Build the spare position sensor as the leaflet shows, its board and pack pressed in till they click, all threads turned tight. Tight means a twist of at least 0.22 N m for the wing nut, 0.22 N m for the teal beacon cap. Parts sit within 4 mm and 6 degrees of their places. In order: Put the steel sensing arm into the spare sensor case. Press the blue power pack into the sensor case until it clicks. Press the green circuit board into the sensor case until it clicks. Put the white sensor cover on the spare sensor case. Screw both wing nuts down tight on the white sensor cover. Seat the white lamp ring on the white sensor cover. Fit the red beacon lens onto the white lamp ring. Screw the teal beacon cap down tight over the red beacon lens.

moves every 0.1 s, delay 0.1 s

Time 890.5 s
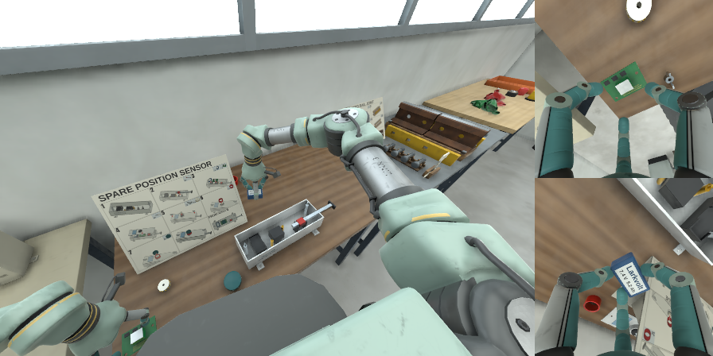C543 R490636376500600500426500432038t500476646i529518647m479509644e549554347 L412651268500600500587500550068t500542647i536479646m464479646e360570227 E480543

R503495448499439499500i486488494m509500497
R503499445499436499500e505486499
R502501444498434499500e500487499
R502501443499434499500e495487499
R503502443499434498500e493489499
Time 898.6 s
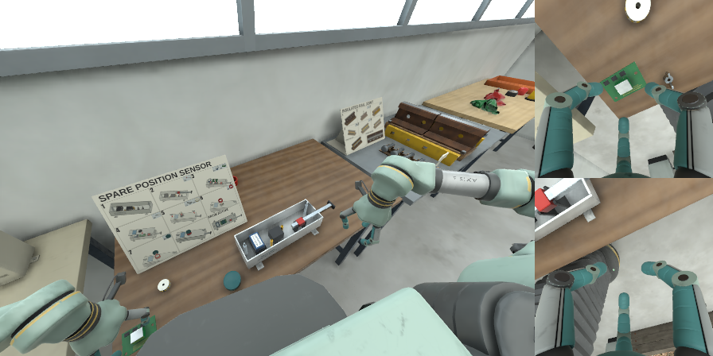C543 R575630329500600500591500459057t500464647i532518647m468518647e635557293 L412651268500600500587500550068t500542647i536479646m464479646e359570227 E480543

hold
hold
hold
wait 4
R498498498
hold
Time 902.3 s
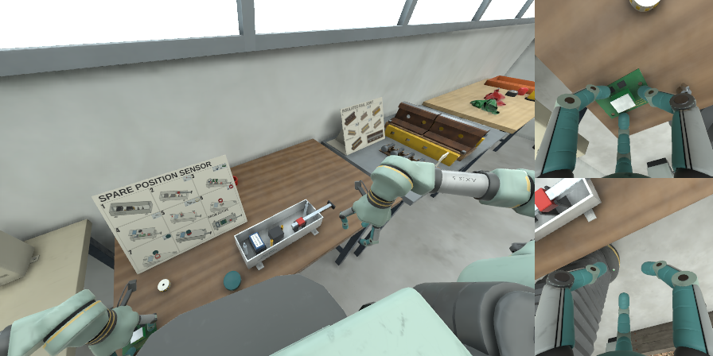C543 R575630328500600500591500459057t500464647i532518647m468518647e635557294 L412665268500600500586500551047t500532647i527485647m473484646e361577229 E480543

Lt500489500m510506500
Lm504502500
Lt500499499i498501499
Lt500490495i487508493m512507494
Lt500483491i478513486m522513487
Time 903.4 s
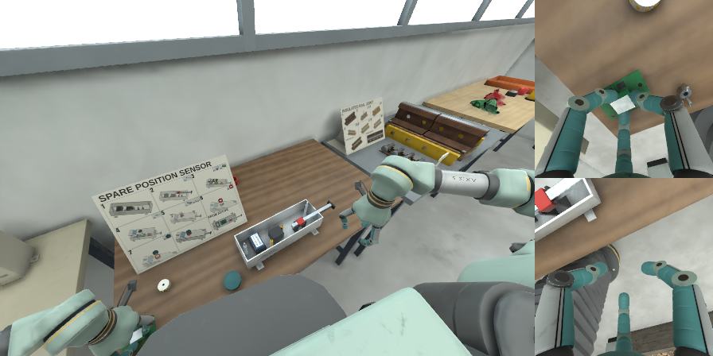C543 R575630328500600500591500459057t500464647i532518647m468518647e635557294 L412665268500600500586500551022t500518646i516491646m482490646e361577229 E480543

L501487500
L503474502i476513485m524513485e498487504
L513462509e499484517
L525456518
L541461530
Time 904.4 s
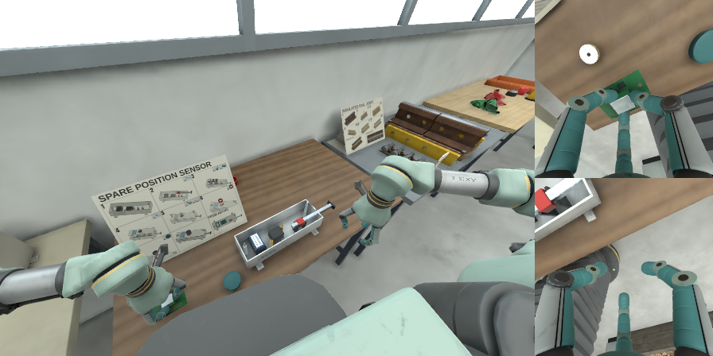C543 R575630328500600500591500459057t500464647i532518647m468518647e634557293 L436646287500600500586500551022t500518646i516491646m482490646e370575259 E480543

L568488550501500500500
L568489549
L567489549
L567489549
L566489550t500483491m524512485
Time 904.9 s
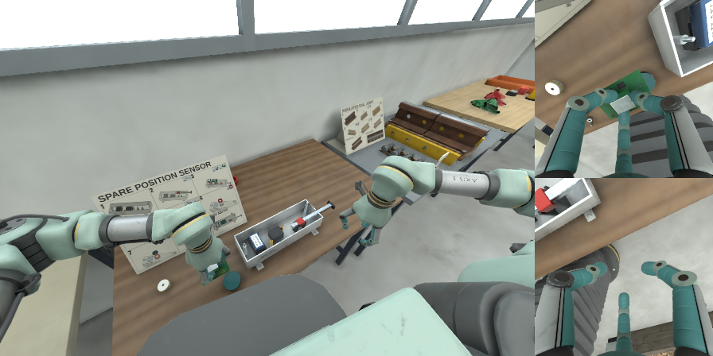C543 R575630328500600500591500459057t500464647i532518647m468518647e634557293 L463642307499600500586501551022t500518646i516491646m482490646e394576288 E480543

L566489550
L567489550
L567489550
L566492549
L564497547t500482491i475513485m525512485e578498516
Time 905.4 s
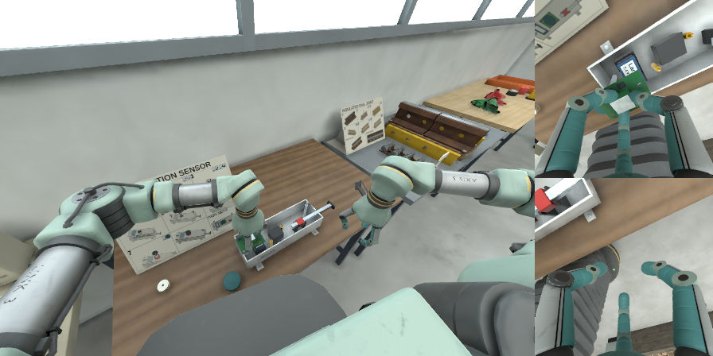C543 R574630328500600500591500459057t500464647i532518647m468518647e634557293 L491639328499600499586501551022t500518646i516491646m482490646e422573304 E480543

L555509541e571507508
L543522532
L527532520
L513534510
L504526504t500484491i476512485m524512485
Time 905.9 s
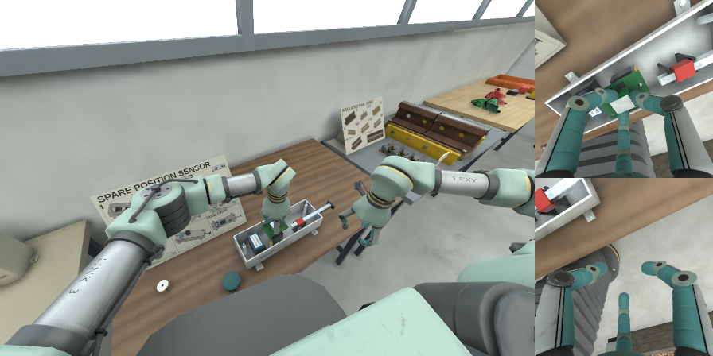C543 R574630328500600500591500459057t500464647i532518647m468518647e633557293 L509645343500600499586501551022t500517645i516490646m482490646e448575307 E480543

hold
hold
hold
Lt500482491i474513483m526513484
hold
Li473514483m527514483
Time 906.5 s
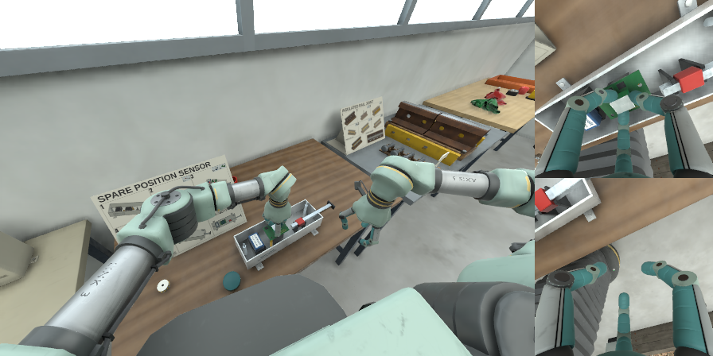C543 R574630328500600500591500459057t500464647i532518647m468518647e634557293 L510651344500600500586500551022t500517645i516490646m482489646e451580306 E480543

hold
hold
Lt500483491i474513483m526513484
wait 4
L499498498
hold
hold
L499499498
L499500497500499500500
L499502496500499501500t500483492i474512484
L499504496
L499505497
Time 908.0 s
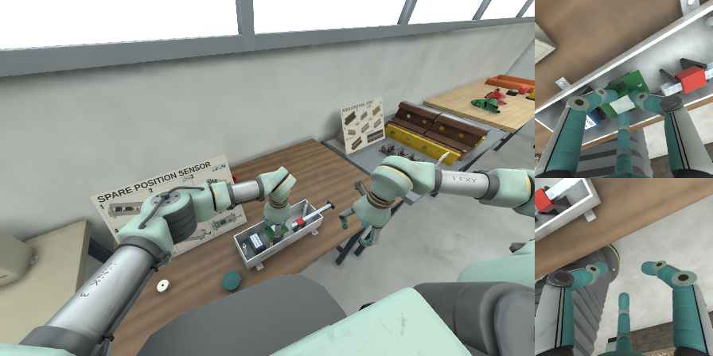C543 R574630328500600500591500459057t500464647i532518647m468518647e634557293 L510651343499600500586501552022t500517645i516490646m482490646e451580306 E480543

L499506498
L499505498t500484492i475511485m524512485
L499505498
L499505498t500485492i476510486m523511486
Lt500486493
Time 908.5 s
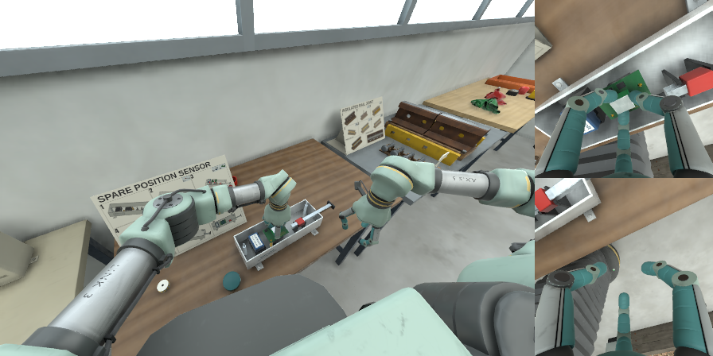C543 R574630328500600500591500459057t500464647i532518647m468518647e634557293 L510654343499600500586501552022t500517646i516490646m482489646e452581306 E480543

hold
L499500498m524511486
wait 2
L499504498
L499508498
L499511498
L499514498
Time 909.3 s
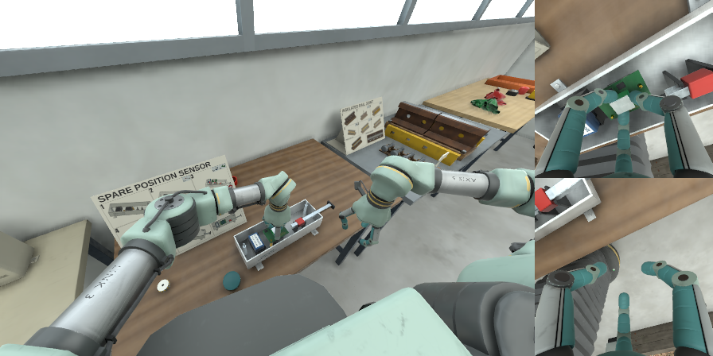C543 R574630328500600500591500459057t500464647i532518647m468518647e634557294 L510655343499600500586501552022t500517645i516490646m482489645e452582306 E480543

L499514498t500483491i477514485m523514486
Lt500481489i474516483m525515484
Lt500478488i471517481m528517482
L498512498499500500500t500476487i469519478m531518479
Lt500476485i468519476m532518477
Lt500475485
hold
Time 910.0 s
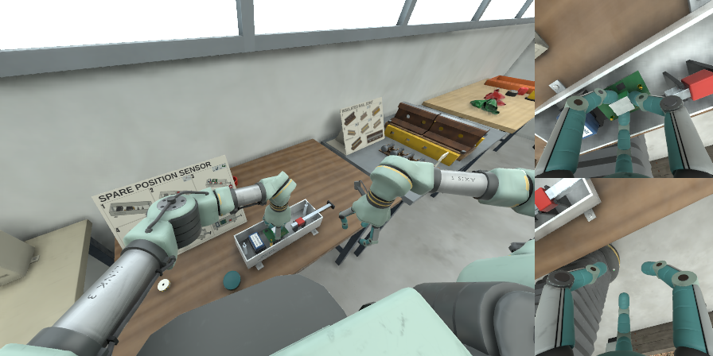C543 R574630329500600500591500459057t500464647i532518647m468518647e634557295 L510656344499600500586501552020t500516644i516490644m482490645e453583306 E480543

L498508497t500487494i482511491m518510491
L498502497t500501500i499500500m501500500
L498493497t500502500i501500500m499500500
L498480497t500502500i502499500m498499500
L493462496500499500500t500503500i502498500m498498500
L484441495500498500500t500509500i506496500m494495500e477468508
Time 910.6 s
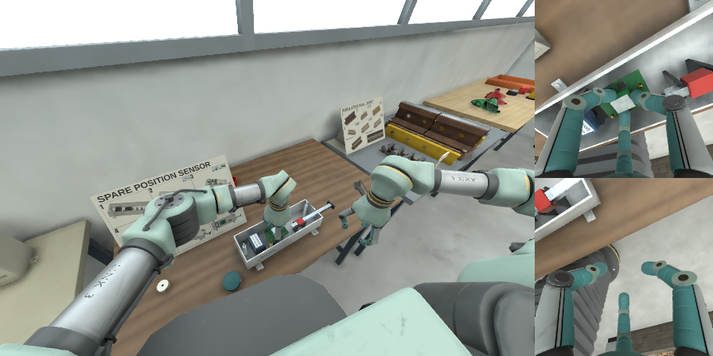C543 R574630328500600500591500459057t500464647i532518647m468518647e634557293 L510653343499600500586501552027t500520645i518489645m480489645e452581305 E480543

L469433492500495500500t500512501i509495501m492495501e462463507
L453436490500493499500m494496501
L438445488500490499500t500505501i505497501
L428453487500489499500i503499501m498499501
L424459486500488500500
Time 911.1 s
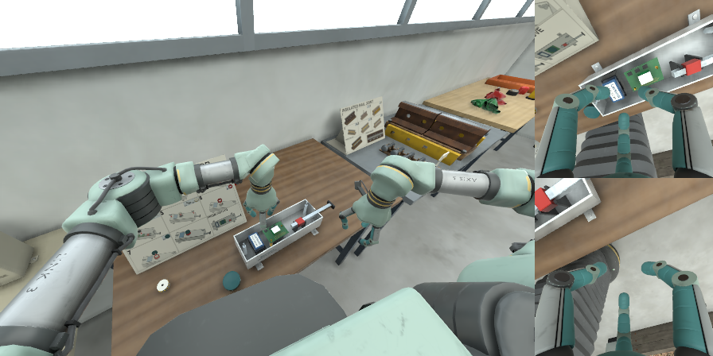C543 R574630328500600500591500459057t500464647i532518647m468518647e634557293 L494629340499600500581500559047t500532646i527484646m473484646e435568308 E480543

L423462485500488500500
L430467485500489500500
L442472487500491500500
L460481490499494500500
L478488495e485497492
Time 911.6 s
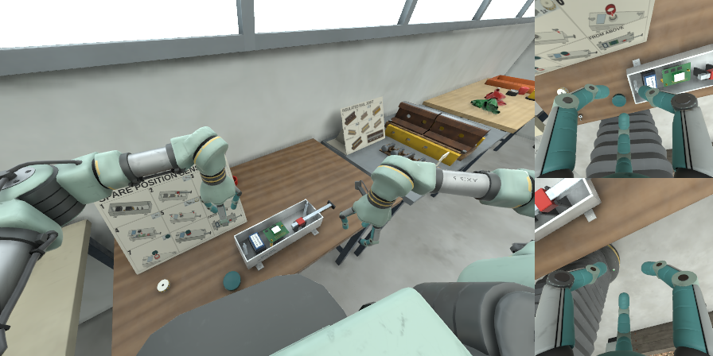C543 R574630328500600500591500459057t500464647i532518647m468518647e634557293 L467616335500600501571499571049t500532646i528484646m471484647e408558300 E480543

L491495497e495502497
Le500502500
hold
hold
hold
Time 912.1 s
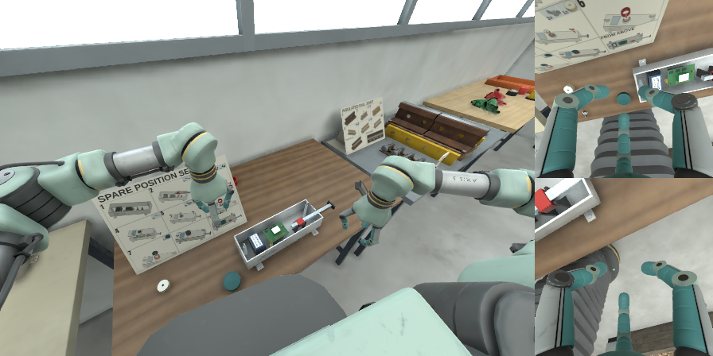C543 R574630328500600500591500459057t500464647i532518647m468518647e634557293 L463614335500600500570500572049t500532646i528484646m471484647e403557297 E480543

hold
hold
hold
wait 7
B499500497
B497500488
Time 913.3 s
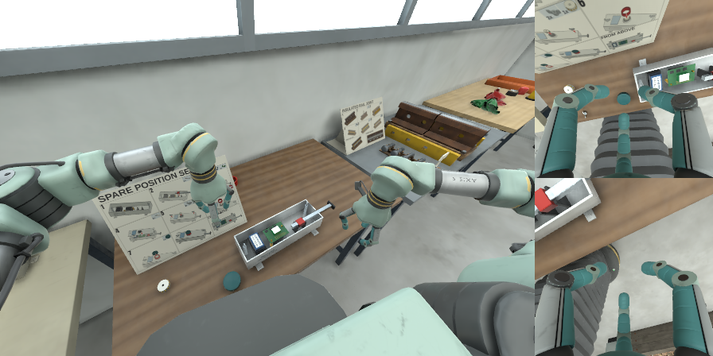C543 R574630328500600500591500459057t500464647i532518647m468518647e634557293 L463614335500600500570500572049t500532646i528484646m471484647e403557297 E480543

B494499475
B491499462
B489499450
B487498440
B484498433
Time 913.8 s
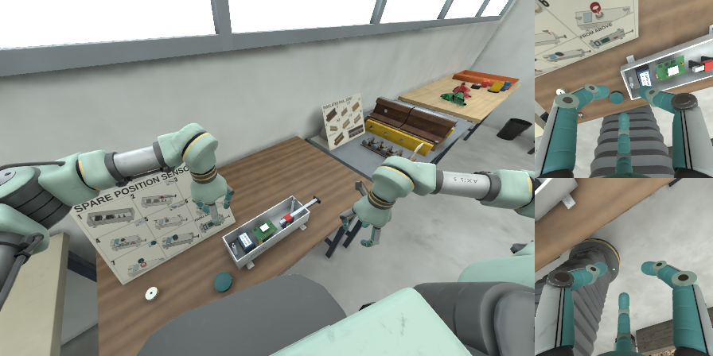C543 R575630327500600500591500459057t500464647i532518647m469518647e635557292 L464614334500600500570500572049t500532646i528484646m471484647e404557297 E480543

B483498428
B482499424
B482499423
B483499425
B484499429
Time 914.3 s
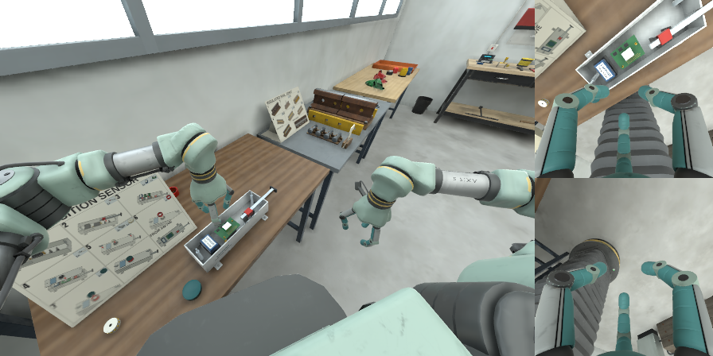C543 R574630328500600500591500459057t500464647i532518647m469518647e634557293 L463614334500600500570500572049t500532646i528484646m471484647e403557297 E480543

B485499436
B487498445
B490498456
B493499467
B496500480
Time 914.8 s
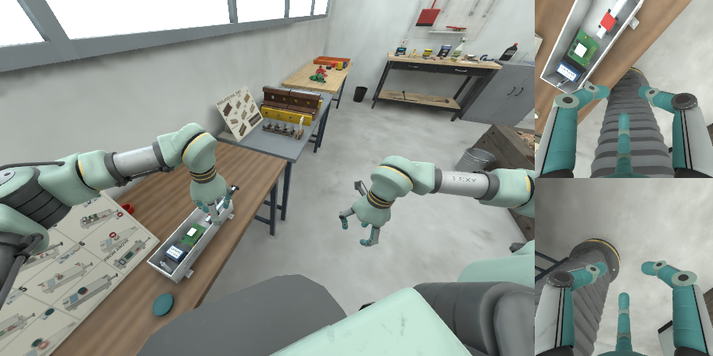C543 R574630328500600501591501459057t500464647i532518647m469518647e634557294 L463614335500600500570500572049t500532646i528484646m471484647e403557298 E480543

B498500491
B500502491
B501506481
B502510467
B503514454
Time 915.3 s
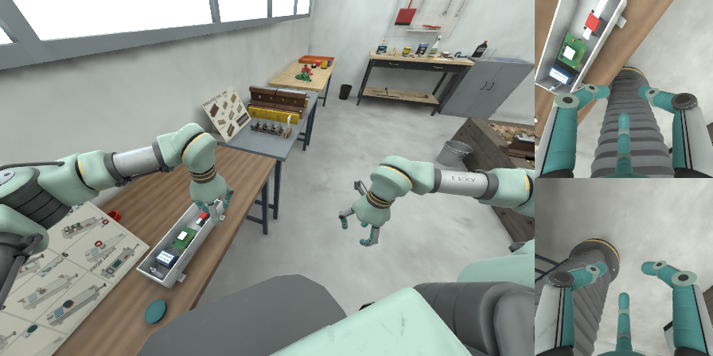C543 R574630328500600500591500459057t500464647i532518647m469518647e634557293 L463615335500600500570500572049t500532646i528484646m471484647e403557297 E480543

B503517443
B504519435
B504520430
B505521426
B505522424
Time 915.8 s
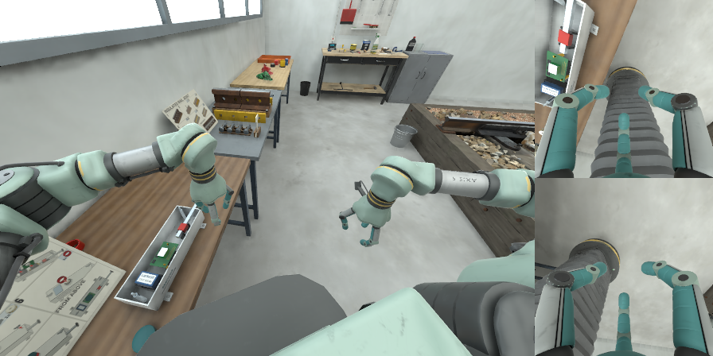C543 R574630328500600500591500459057t500464647i532518647m469518647e634557293 L463614335500600500570500572049t500532646i528484646m471484647e403557298 E480543

B505522424
B504520428
B504518434
B504517442
B503514451
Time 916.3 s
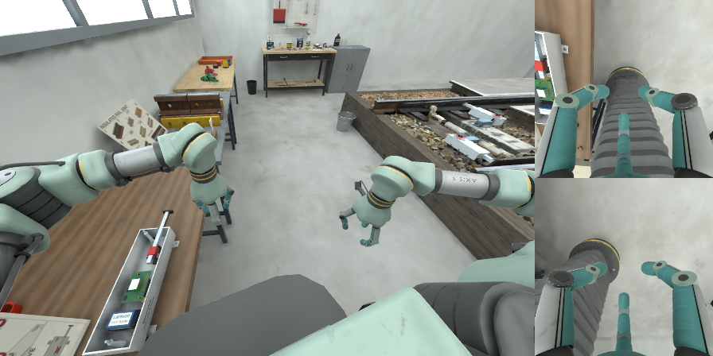C543 R575630328500600500591500459057t500464647i532518647m469518647e635557293 L463614335500600500570500572049t500532646i528484646m471484647e404557298 E480543

B502511463
B501507476
B500503488
hold
hold
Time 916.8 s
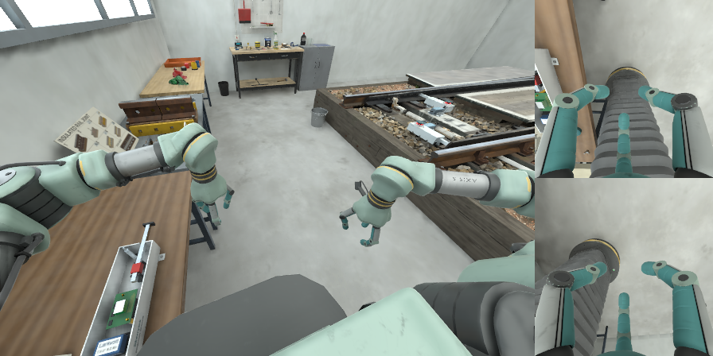C543 R575630328500600500591500459057t500464647i532518647m469518647e635557293 L463615335500600500570500572049t500532646i528484646m471484647e404557298 E480543

hold
hold
hold
E504500
E520501
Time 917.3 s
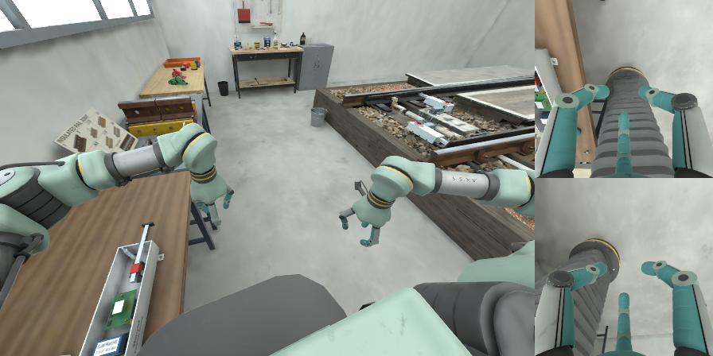C543 R574630328500600500591500459057t500464647i532518647m469518647e634557293 L463614335500600500570500572049t500532646i528484646m471484647e403557297 E480543

E547501
E579502
E609503
E633504
E650504
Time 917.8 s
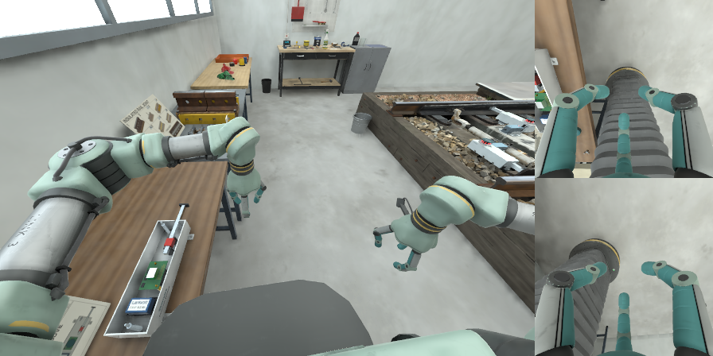C543 R598630304500600500576500435057t500464647i532518647m469518647e645557254 L493614342500600500587500550049t500532646i528484646m471484647e425557322 E496544

E658504
E656504
E645504
E624504
E596503
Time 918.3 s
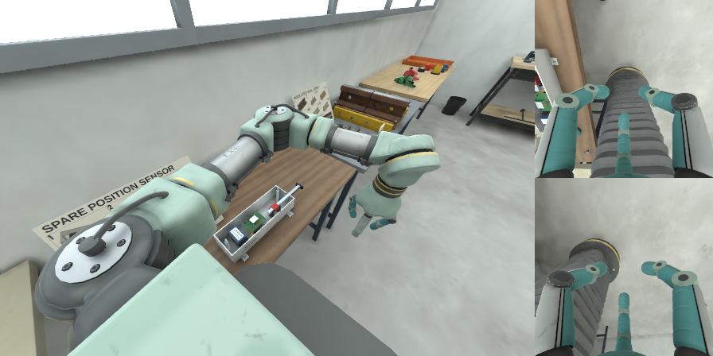C545 R619630212500600500506500400057t500464647i532518647m469518647e616557143 L574614314500600500596500471049t500532646i528484646m471484647e514557350 E543545

E563502
hold
hold
hold
hold
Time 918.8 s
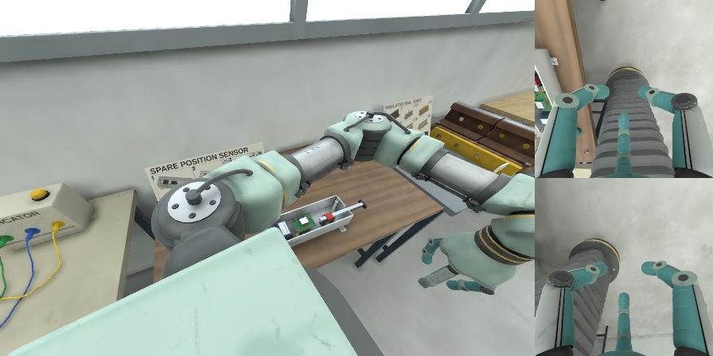C545 R605629174500600500471500404057t500464647i532518647m469518647e578557110 L598614285500600500580500440049t500532646i528484646m471484647e553557339 E563546

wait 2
L497498502500499500500t500501500i501499500
L491497510500493500500t500510500i508495500m492495499
L483494522500484500500t500518500i516491500m485491499
L471491538500472500500t500517500i515491500m485491500
L461488552500462500500
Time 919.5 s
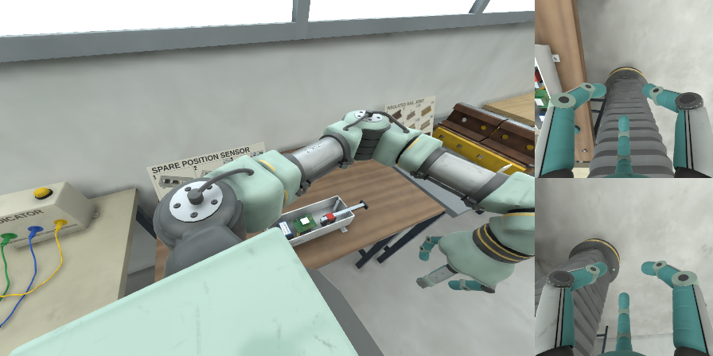C545 R604630173500600500470500404057t500464647i532518647m469518647e577557110 L596613287500600500583500445066t500542646i535480647m465480646e552557342 E563546

L454487562500455500500
L450485567500451500500
L449485568500450500500e435506546
L449485568500449500500e430504542
L449485568500449500500e428503536
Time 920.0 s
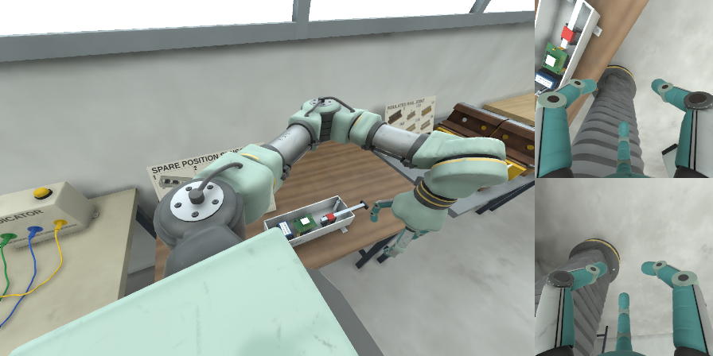C545 R604629173500600500470500404057t500464647i532518647m469518647e577557109 L579608310500600500600500502088t500552646i545474646m455474647e531557361 E563546

L449485568500449500500
L449485568500450501500
L448486569500450501500
L449485569500449501500
L449485568500449500500
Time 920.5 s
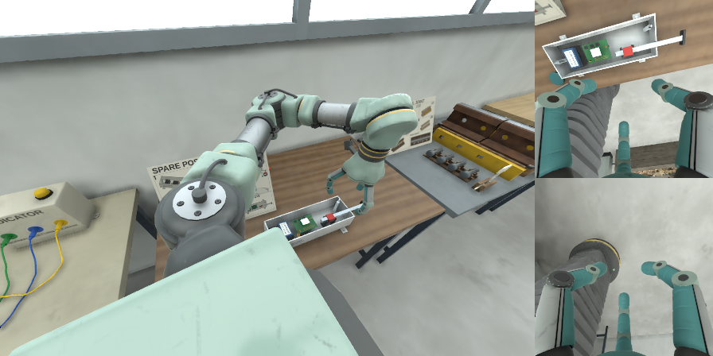C545 R605630173500600500470500404057t500464647i532518647m469518647e577557109 L560603338500600500574500567088t500552646i545474646m455474647e500558373 E563546

L448485568500449500500
L447485567501450500500
L445486565501450501500
L442487562500450501500
L439489559500450500500
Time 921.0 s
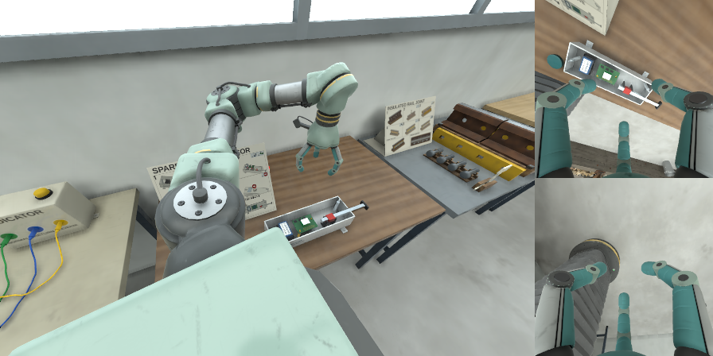C545 R605630173500600500470500404057t500464647i532518647m469518647e578557109 L539598365500600500512500599088t500552646i545474646m455474647e471556375 E563546

L435490555500450500500
L432491551501451500500
R499499499 L429492548500452501500
L427493545500453501500
L426494543500453501500e458496481
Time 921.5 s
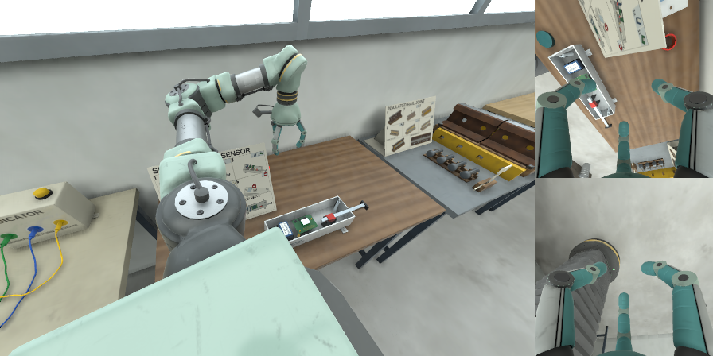C545 R605630173500600500470500404057t500464647i532518647m469518647e578557109 L514594388501600500445501584088t500552646i545474646m455474647e448553369 E563546

L425495542501453500500e461498480
L425496541501453500500
L423498539500453500500
L422502535500454501500
L421507530500454501500
